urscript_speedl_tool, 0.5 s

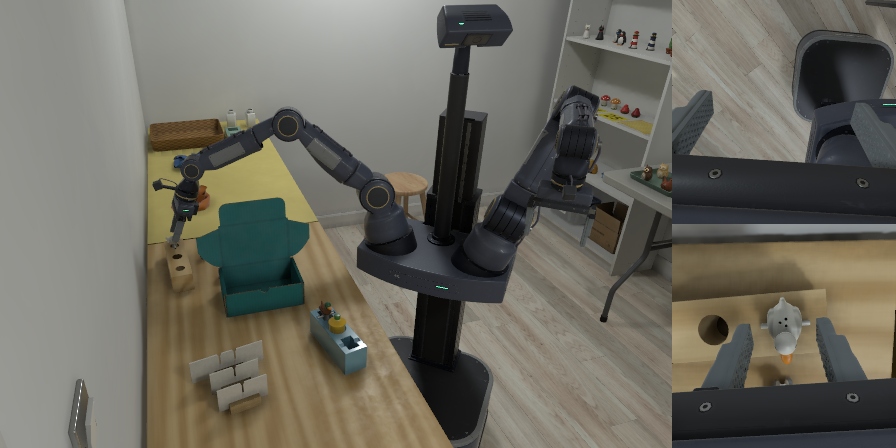R -496 817 1455, -34 93 -13, -36 0 93, 50. L 506 598 1067, 0 100 0, -91 0 41, 110. Base. Camera 917, 0 47 88, 100 -1 0

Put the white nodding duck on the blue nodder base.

speedl(in_tool([0.000, 0.001, 0.036, 0.00, 0.00, 0.00]), a=5) # right
rq_move(140) # right
speedl(in_tool([0.000, 0.000, 0.000, 0.00, 0.00, 0.00]), a=5) # left
rq_move(0) # left
set_base([0.000, 0.000, 0.000])
